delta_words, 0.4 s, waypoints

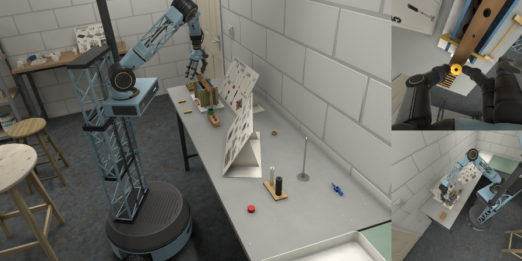R -63 840 2185, -2 100 1, -77 0 -64, 24, tips 0 -26 175, 30 102 174, 0 21 178, -30 95 176. Base. Camera 1034, -6 52 85, 99 11 0

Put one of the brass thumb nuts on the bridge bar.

R down 5 close 14t500510497i500506495m500483494r500500500
